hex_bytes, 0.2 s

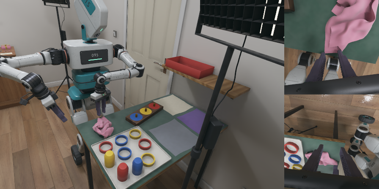R -400 576 733, 30 93 22, -60 0 80, 50. L -233 672 928, -1 100 1, -55 0 -84, 36. Base. Camera 723, 4 48 88, 100 -8 0

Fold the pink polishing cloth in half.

8008008008008008009BA8008029178028027F9B78800800800
